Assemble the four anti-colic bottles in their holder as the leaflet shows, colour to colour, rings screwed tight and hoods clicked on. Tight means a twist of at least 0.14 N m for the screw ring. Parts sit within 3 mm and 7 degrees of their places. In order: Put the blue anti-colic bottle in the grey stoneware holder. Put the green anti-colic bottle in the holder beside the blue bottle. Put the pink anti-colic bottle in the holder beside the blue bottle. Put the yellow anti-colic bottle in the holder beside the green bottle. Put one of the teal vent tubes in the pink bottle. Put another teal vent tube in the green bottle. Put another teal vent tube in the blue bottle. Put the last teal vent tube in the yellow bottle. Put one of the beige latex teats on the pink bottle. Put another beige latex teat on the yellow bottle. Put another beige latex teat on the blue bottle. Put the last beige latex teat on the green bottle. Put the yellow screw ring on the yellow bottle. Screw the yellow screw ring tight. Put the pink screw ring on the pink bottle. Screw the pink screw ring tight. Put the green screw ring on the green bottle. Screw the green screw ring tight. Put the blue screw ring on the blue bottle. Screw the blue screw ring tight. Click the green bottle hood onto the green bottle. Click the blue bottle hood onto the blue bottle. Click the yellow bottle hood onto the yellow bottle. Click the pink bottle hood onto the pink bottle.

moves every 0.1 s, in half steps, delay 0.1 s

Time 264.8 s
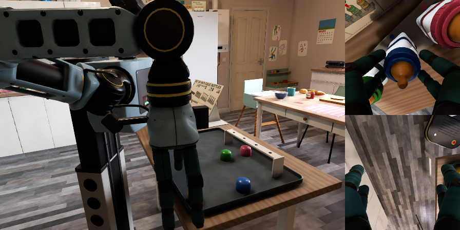C517 R500551320500600500484500599112t519434631i519566631m481566631r481434631e424497328 L507596614500600500479500402054t519535630i519465631m481465631r481535631e452525563

L500498500500496500500e500508500
L500498500500470500500e500508500
L500498500500438500500
L500500500500402500500
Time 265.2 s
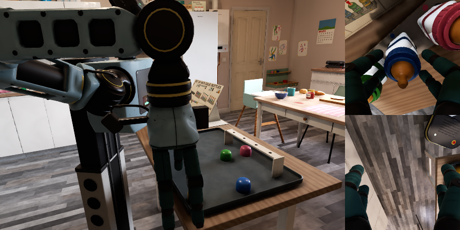C517 R500551320500600500484500599112t519434631i519566631m481566631r481434631e424497328 L507596614500600500492500400056t519536631i519464631m481464631r481536631e452526563

L499500498500376500500e504498502
L499500498500360500500
L499498498500354500500e500502500
L500498500500352500500
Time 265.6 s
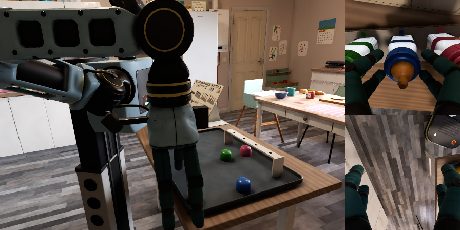C517 R500551320500600500484500599112t519434631i519566631m481566631r481434631e424497328 L507596614500600500561500421056t519536631i519464631m481464631r481536631e453525563

L500498500500352500500e499500498
L500498500501352502500
L499500498501352502500e500498500
L499500498501352502500
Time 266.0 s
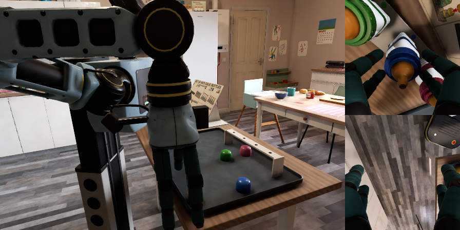C517 R500551320500600500484500599112t519434631i519566631m481566631r481434631e424497328 L507596614500600499600500493056t519536631i519464631m481464631r481536631e453525563

L499498498502350499500e496498500
L499498498502350499500
L501498497500350500500e498498501
L501500497500352500500
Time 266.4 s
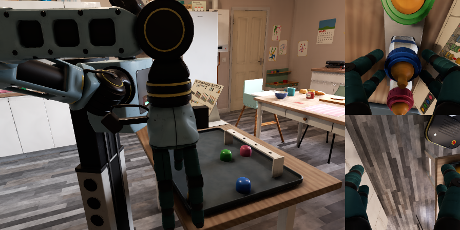C517 R500551320500600500484500599112t519434631i519566631m481566631r481434631e424497328 L507596614500600500571500570056t519536631i519464631m481464631r481536630e452524563

L500500500500352500500e502502503
L500500500500352500500
L500498500500356500500e500500500
L499498498500378500500
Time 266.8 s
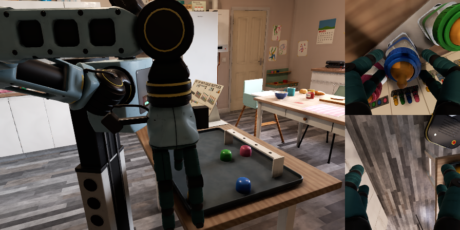C517 R500551320500600500484500599112t519434631i519566631m481566631r481434631e424497328 L507596614500600500496500600056t519536631i519464631m481464631r481536630e453524563

L499498498500406500500t499494500i500506500m500506500r500494500
L499498498500442500500t499488500i500512500m500512500r500488500
L500500500500470500500t500488500i500512500m500512500
Lt500488500i500512500m500512500r500488500
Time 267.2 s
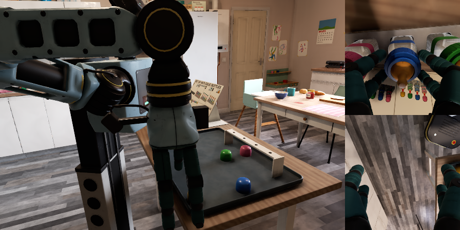C517 R500551320500600500484500599112t519434631i519566631m481566631r481434631e424497328 L507596614500600500455500589039t518527631i519472631m481471631r481528631e453523563

L500500500t500498500i500502500m500502500r500498500
Lt500495498i500509498m500509498r500492498
Lt500491496i500515495m500516495r500486496
Lt500489497i500517495m500518495r500484496
L500500500500506500500t500490497r500485496
L499500498500530500500i500515496m500516496
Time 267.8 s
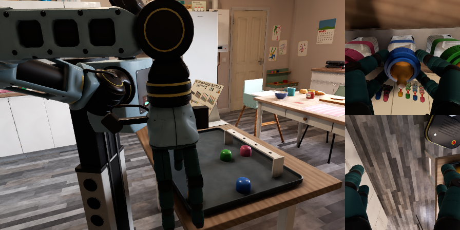C517 R500551320500600500484500599112t519434631i519566631m481566631r481434631e424497328 L507596614500600500454500589036t519526631i519473631m481473631r481527631e453523563

L499500498500562500500e498508501
L499500498500598500500
L500500500500624500500
L500500500500640500500e498504501
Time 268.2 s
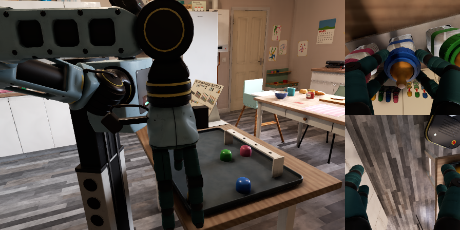C517 R500551320500600500484500599112t519434631i519566631m481566631r481434631e424497328 L507596614500600500489500599036t519526631i519473631m481473631r481527631e453524563

L499500498500646500500
L499500498500648500500e498506501
L499500498500648500500
L499500498500648500500e498504501
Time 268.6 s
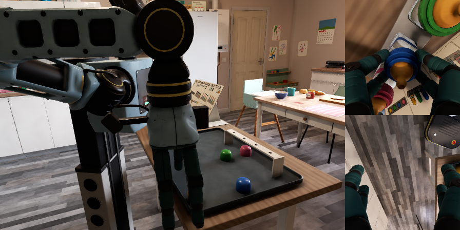C517 R500551320500600500484500599112t519434631i519566631m481566631r481434631e424497328 L507596614500600500565500576036t519526631i519473631m481473631r481527631e453525563

L499500498500650500500
Re500498500 L499500498500650500500e500506500
L499500498500650500500
L500500500500648500500e499508498
